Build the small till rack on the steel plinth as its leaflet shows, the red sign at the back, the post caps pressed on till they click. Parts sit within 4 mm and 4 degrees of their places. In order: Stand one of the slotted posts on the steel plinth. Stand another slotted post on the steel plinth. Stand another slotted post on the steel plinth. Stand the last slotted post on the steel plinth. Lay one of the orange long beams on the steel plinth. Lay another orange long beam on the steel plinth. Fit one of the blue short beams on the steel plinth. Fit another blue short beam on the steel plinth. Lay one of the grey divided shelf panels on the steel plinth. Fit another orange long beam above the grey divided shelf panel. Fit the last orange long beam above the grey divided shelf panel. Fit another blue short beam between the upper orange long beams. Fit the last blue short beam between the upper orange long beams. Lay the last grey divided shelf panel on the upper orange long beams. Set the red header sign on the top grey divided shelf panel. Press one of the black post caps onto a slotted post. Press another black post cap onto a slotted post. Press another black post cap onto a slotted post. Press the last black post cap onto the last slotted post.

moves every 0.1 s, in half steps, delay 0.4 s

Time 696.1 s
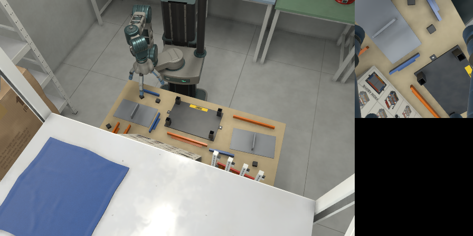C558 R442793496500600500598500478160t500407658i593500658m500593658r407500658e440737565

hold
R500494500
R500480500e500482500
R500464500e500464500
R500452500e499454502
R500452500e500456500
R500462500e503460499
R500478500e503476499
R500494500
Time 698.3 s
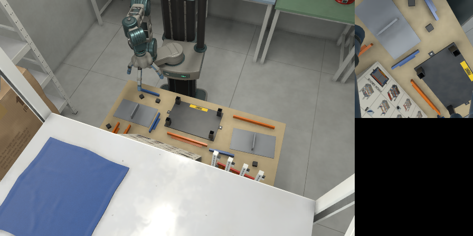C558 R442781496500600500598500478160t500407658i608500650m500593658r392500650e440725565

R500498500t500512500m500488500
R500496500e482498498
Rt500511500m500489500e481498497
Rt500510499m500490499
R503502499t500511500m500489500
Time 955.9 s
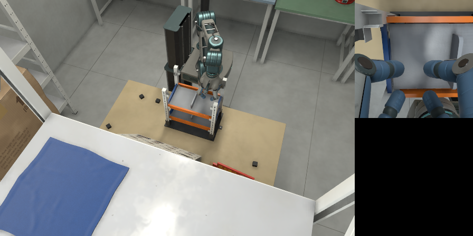C558 R531793467498600499460500592043t500469657i531500657m500531657r469500658e526732539

R578502453498502499500
R587510445496502499500
R593518439496502499500
R592526441496502499500e581496446
R586530449496504499500e597500461
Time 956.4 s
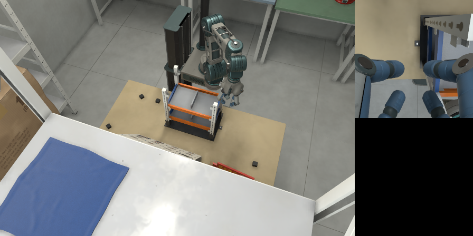C558 R555790455498600498460501592043t500469657i531500657m500531657r469500658e534727524

R582534458496504499500e600504472
R574542460494504501500e595508476
R566552457494504501500e590514473
R550564446492504502500e575518463
R518576428491506503500
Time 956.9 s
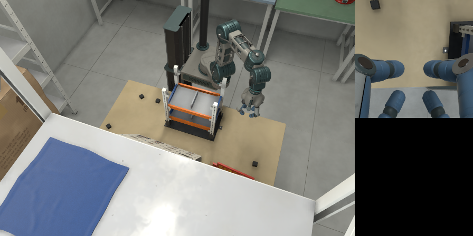C558 R579796440497600496463502593043t500469657i531500657m500531657r469500658e554726509

R480580415491506503500
R451576408492504502500
R433568408490502501500
R423564409489502502500
R416560409488502504500
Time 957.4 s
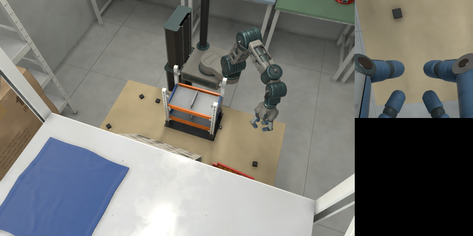C558 R594811426495600492467506594043t500469657i531500657m500531657r469500658e575730497

R412556411486500507500
R424546426483500508500
R448530452483500508500
R470516476486500507500
R487504491
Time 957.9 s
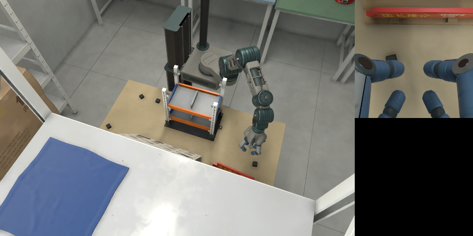C558 R578829402492599485469511594043t500469657i531500657m500531657r469500658e571739477

R495500497
hold
hold
hold
hold
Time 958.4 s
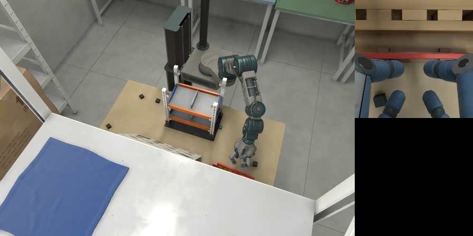C558 R567837390487596475468520593043t500469657i531500657m500531657r469500658e568744471

R497500501
hold
hold
R499500502
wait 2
Re507504504
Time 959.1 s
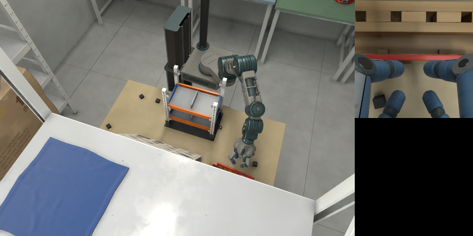C558 R566837390486596474468520592043t500469657i531500657m500531657r469500658e568744471

Re516510508
Re521514509
Re521518512
Re519520510
Re518524512
Re517526511
R500500500e516528513
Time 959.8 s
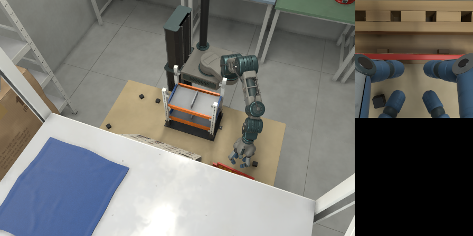C558 R566837390487596474468520592043t500469657i531500657m500531657r469500658e571745472

Re514528512
hold
hold
Re502504504
hold
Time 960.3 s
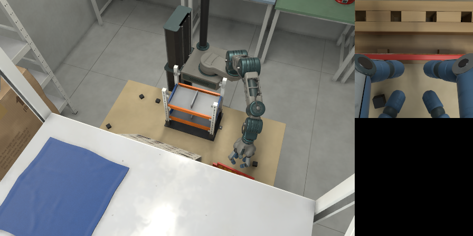C558 R566837390487596474468520592043t500469657i531500657m500531657r469500658e575752475

hold
R493518488
R488538478
R487550472498500499500
R487552472
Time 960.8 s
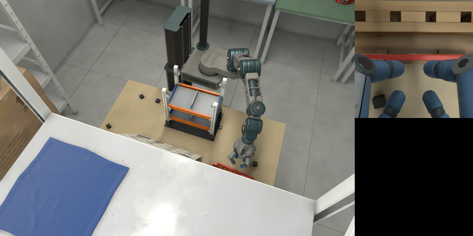C558 R566837390487596474468520592043t500469657i531500657m500531657r469500658e576755476

R490548479
R493542486
R498528492
R498518496
R497510498
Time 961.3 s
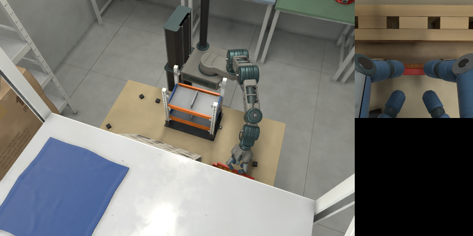C558 R563846385487596474468521592043t500469657i531500657m500531657r469500658e574761470

R498504499
hold
hold
Rt500505500i496500500m500495500r505500500
hold
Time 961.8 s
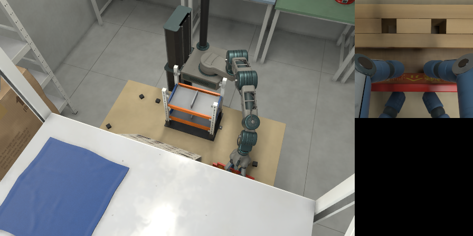C558 R562854382487596474468521592043t500469657i531500657m500531657r469500658e573765466

Rt500505500r505500500
Rt500505500i496500500m500495500r506500500
Rt500505500i496500501m500495500r505500500
Rt500505500m500495500r505500500
Rt500505500i496500500m500495500r506500500
Rt500505500i494500500m500495500r506500500
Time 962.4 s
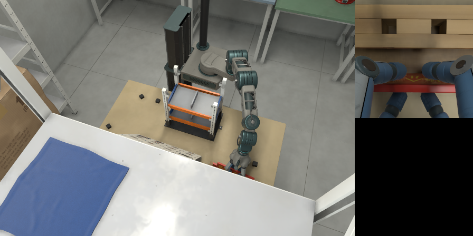C558 R562854382487596474468521592034t500474657i528500657m500527657r474500658e573765466

Rt500503500i494500500m500495500r503500500
Rt500499500i495500500m500500499r500500499
Rm500501500
Rt500509496i490500495m500489495r513500494
Rt500516493i481500489m500479490r523500489
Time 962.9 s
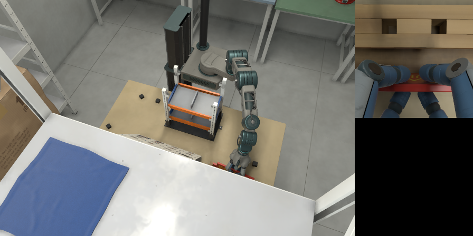C558 R562854382487596474468521592021t500481658i522500658m500521658r480500658e573765466

Rt500520490i474500484m500472484r530500484
Ri475500484
Rr527500484
R498492499i476500485
R498478499
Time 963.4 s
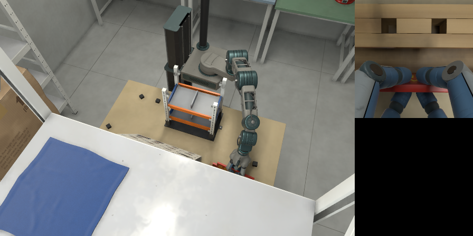C558 R562854382487596474468521592016t500483657i517500657m500518657r483500657e573765466

R500462500
R500454500
R500454500
R502466501
R502478501
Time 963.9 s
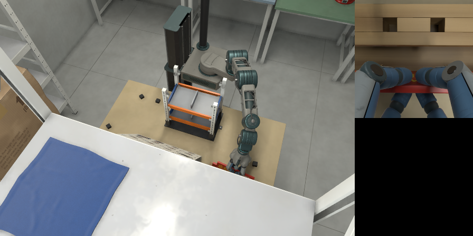C558 R562851382487596474468521592014t500484657i516500656m500517657r483500657e573764467

hold
hold
Rt500516491i477500487r527500483
hold
R491482506
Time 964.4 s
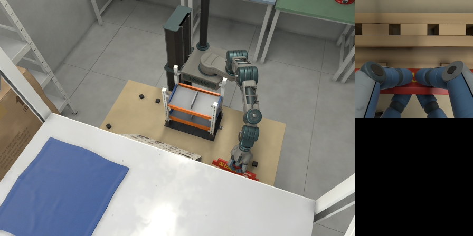C558 R562842382487596474468521592014t500484656i516500656m500517657r483500657e573760469

R476454518
R459428533
R446408541
R440400547
R439398549
R438396550
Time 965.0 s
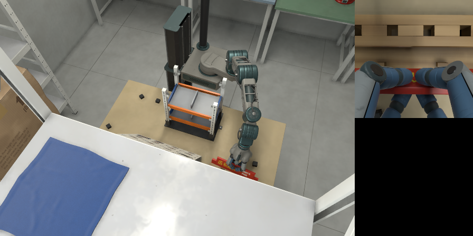C558 R560838384487596473468521592014t500484656i516500656m500517657r483500657e572757471

R437396549
R437398552i478500487m501475484r528500482e480470537
R439400553503500499500
R438400555
R435402555
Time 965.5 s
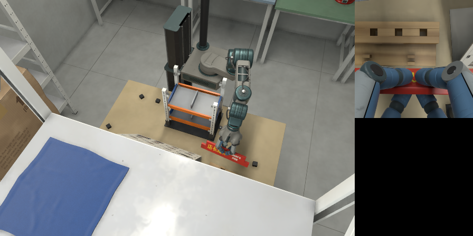C558 R544811396487595473468522592014t500484656i516500656m500517657r483500657e566742484

R434406560
R437410564
R442424560e471476526
R450442554e463470531
R459458547503500499500e456470534
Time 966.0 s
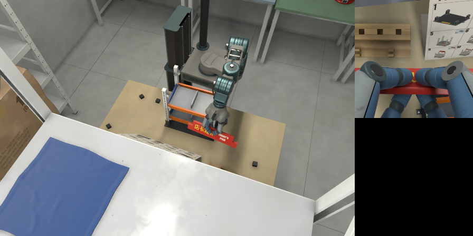C558 R528784410487596473468521592013t500484656i516500656m500517657r483500657e561734494

R467470543t500515492i479501488m501474485r528501482e454478534
R474482540e449486541
R474488543502498497500i479501488m501474484r529501481e448492547
R473498552e447498556
R475508560505498496500e444502559
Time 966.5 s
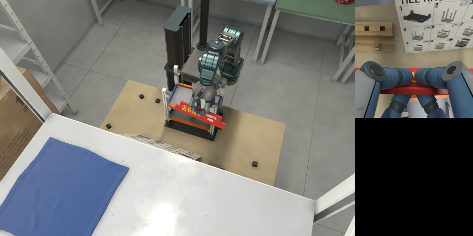C558 R514766426487596474468521592013t500484656i516500656m500517657r483500657e553727503

R476514554509498494500
R485518538513498492500
R482526527514498490500
R477536523513498492500
R477536521509498494500
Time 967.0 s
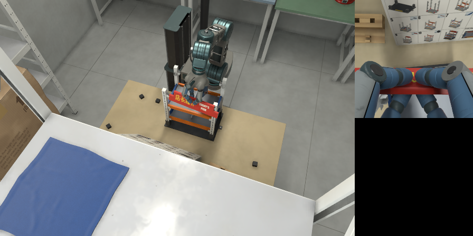C558 R506763439488596475467519592013t500484656i516500656m500517657r483500657e542726516

R486524515505498496500
R493512507i480501488m501474483r529501481
Ri480501488m501474483r529501481
Ri480501489m501474484r529501481
R500498500i480501489m501474484r529501481
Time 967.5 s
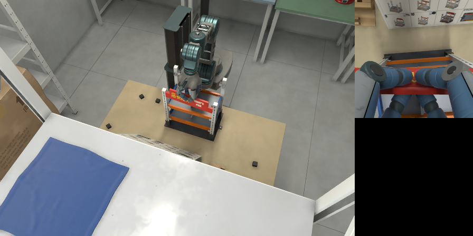C558 R501771447495599485467512594013t500484656i516500656m500517657r483500657e527726522

Ri480501489m501474484r529501481
R501500503i480501489m501474484r529501481
R506500506503498499500i480501489m501474484r529501481
R508500510506500499500i480501488m502474483r529501480
R506500513i480501488m502474483r529501480
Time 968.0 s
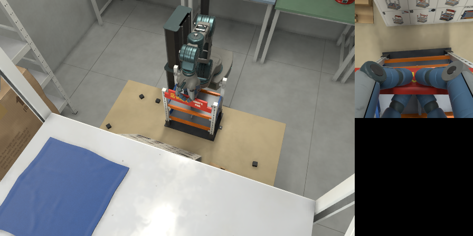C558 R500772448496599486466512593013t500484656i516500656m500517657r483500657e524726524

R503500514i480501489m502474484r529501481
R497500515i480501489m502474484r529501481
R496500514i480501489m502474483r529501480
R498500511i480501489m502474483r529501480
R501500513500498500500i480501489m502474483r529501480
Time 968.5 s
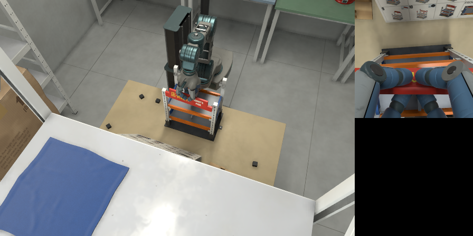C558 R501773450496599489466509594013t500484656i516500656m500517657r483500657e525726524

R503500517500494500500i480501489m502474483r529501480
R506500516500492500500i480502489m502474483r529501480
R508502513500490500500i480502489m502474483r529501480
R507504507500492500500i480502489m502474483r530501480
R502506504i480502489m502474483r530501480
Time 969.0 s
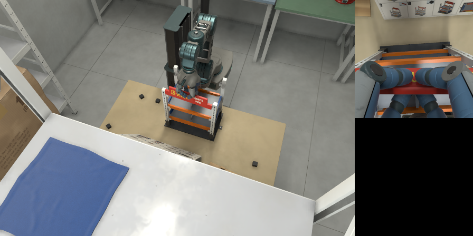C558 R500773454496599488465510593013t500484656i516500656m500517657r483500657e526727527

R502510501i480502489m502474483r530501480
R501514498i480502489m502474483r530501480
R500516500i480502489m502474483r530501480
R499516502i480502489m502474483r530501480
R500512500i480502489m502474483r530501480e473500508
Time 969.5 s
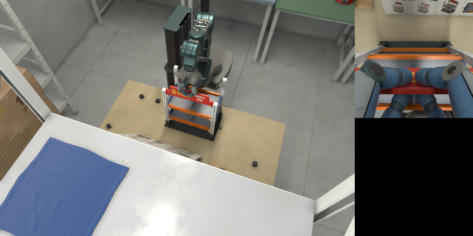C558 R502774457497599488459510591013t500484656i516500656m500517657r484500657e524728531

R502508501i481502489m502474483r530502480e475500505
R500504500t501514493i481502490m502474483r530502480e486500503
Ri481502490m502474483r530502480e496500502
R500500500t501514493i481502490m502474484r530502480
Ri481502489m502474483r530502479
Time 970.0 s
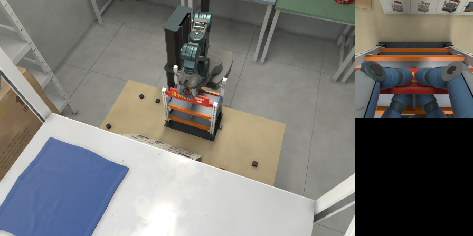C558 R502778456497599488459510591013t500484656i516500656m500516657r484500657e520728533

R502500501i481502489m502474483r530502479
Rt500507496i490501495m501486492r516501491
Rt500499500i500500501m500500501r500500501
R500498500t500498500i502500500m500502500r498500500
R500496500t500496500i504500500m500504500r496500500
R501492498t500490500i511500499m500510499r489500499
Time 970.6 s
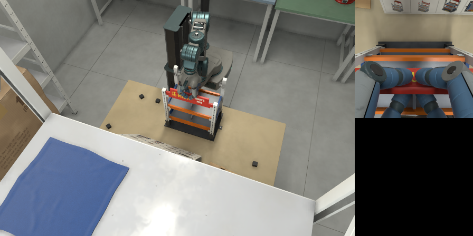C558 R502779456497599488459510591013t500484656i516500656m500516657r484500657e518728533

R500484500t500487500i513500500m500513499r488500499e530500487
R500472500t500490500i510500500m500510500
R504462498t500496501i504500501m500504501r496500500
R507462486503496499500t500500501
R517468463504494501500
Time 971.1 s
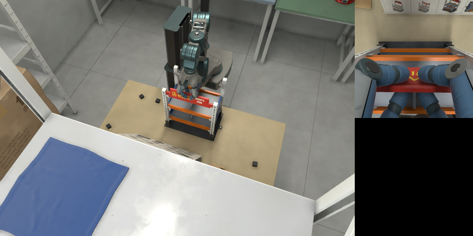C558 R502777456497599488459510591028t500476657i523500657m500523657r476500657e519728533

R528484442504492501500
R537502433503492499500
R542516429501492498500
R547524425501492498500
R559530421502492501500
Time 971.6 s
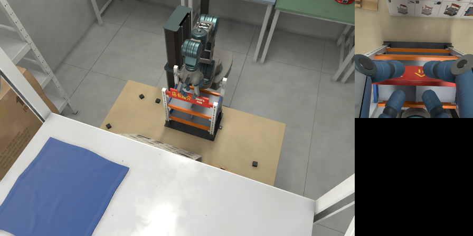C558 R505768451498599490457508590041t500470658i530500657m500530658r470500657e528727524

R574534417502492501500
R588530421500494500500
R594524433500494500500
R602518450500492500500e560510456
R614516465500488500500e571510468
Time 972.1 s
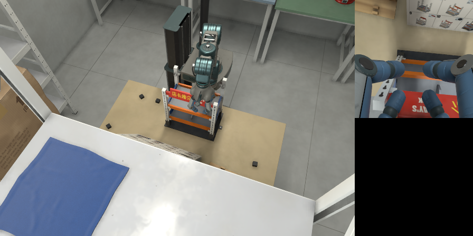C558 R518774431499600493450506586040t500470658i530500657m500530658r470500657e530726507

R618518477500482500500e571510480
R616524488500476500500e571508487
R613532493500472500500e573508491
R611542494502466501500e569512493
R604556494502460501500e560514489
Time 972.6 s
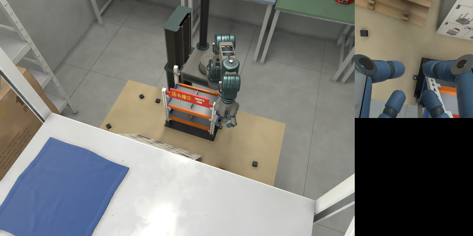C558 R546780417500600494442505582040t500470658i530500657m500530658r470500657e544728492

R595570491503456499500e548516486
R585584487501458498500
R576596483500460500500
R560606477502466501500
R545614472502472501500
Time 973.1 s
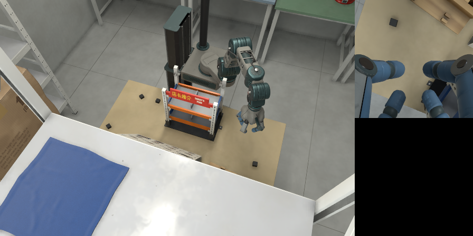C558 R575792414501600496420503560040t500470658i530500657m500530658r470500657e563731489

R528620465500478500500
R517620463500484500500
R509620461500490500500
R503618459500494500500
R497602465498496499500
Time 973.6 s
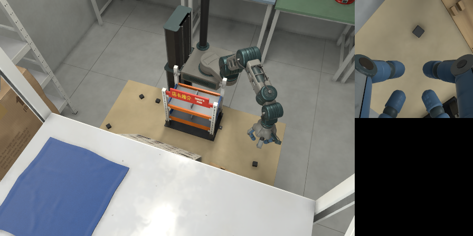C558 R592820409501600499405501531040t500470658i530500657m500530658r470500657e573739479

R496576473498498499500
R495544485
R496518492
hold
R498498499499500502500
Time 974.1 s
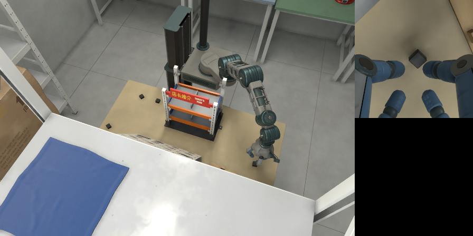C558 R594849399500600501403500523040t500470658i530500657m500530658r470500657e576755464

hold
R500500500
hold
R500510500
R500530500
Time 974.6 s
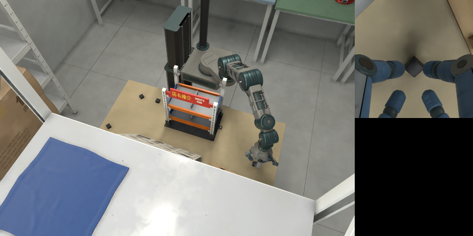C558 R594853398500600500403500523040t500470658i530500657m500530658r470500657e576759461

R500546500
R498550499
R498540499
R500528500
R501516498
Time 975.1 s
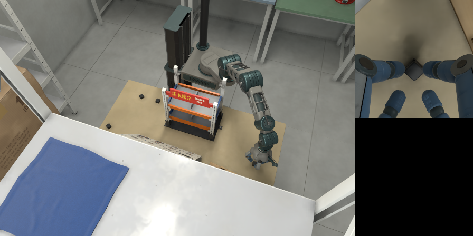C558 R594858398500600500403500523040t500470658i530500657m500530658r470500657e577760461

hold
R500500500
hold
hold
Rt500506500i495500500m500495500r504500500
